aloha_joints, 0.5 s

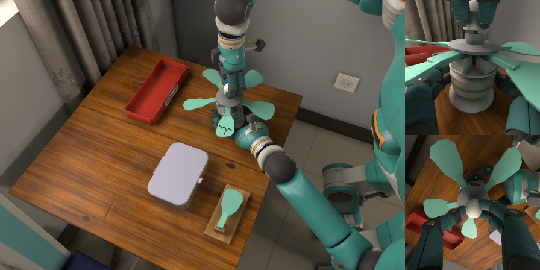R joints 101 69 -56 117 90 -97 -44, 478 -174 768, 1 1 -100, -42 91 1, 19, tips 0 -18 145, 12 18 146, -12 18 146. L joints 40 6 -33 106 -150 28 -113, 474 -169 678, 54 -83 -14, -84 -55 0, 69, tips 0 44 145, 12 -42 146, -12 -42 147. Torso joints 282. Base. Camera 460 447 1451, 9 -56 -82, -99 -9 -4
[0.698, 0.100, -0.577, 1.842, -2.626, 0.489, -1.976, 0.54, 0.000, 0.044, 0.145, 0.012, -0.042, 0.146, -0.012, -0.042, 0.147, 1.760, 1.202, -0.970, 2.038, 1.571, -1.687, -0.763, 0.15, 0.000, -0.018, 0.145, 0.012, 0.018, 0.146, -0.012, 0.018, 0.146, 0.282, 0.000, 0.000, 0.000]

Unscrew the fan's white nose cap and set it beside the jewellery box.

[0.698, 0.102, -0.579, 1.838, -2.624, 0.484, -1.978, 0.43, 0.000, 0.005, 0.135, 0.012, -0.010, 0.140, -0.012, -0.010, 0.140, 1.757, 1.194, -0.967, 2.031, 1.571, -1.690, -1.898, 0.03, 0.000, 0.008, 0.132, 0.012, -0.003, 0.138, -0.012, -0.003, 0.138, 0.283, 0.000, 0.000, 0.000]
